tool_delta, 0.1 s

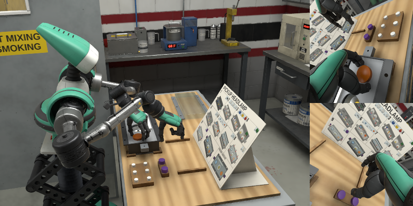R 51 628 1084, 1 100 1, 99 -1 17, 46, tips 15 5 125, 15 89 126, 6 44 75, -10 40 66, -21 39 60. L -99 691 1220, 4 100 2, -82 2 57, 56, tips 15 -11 124, 24 -82 126, 6 -82 125, -10 -40 66, -22 -39 59. Base. Camera 773, -1 40 92, 100 3 0

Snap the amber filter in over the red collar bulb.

R500500500500500500501t500500500i500500500m500500500r500500500l500500499 L500500493500500500502t500502500i500499500m500501500r500500500l500500500 B500500500
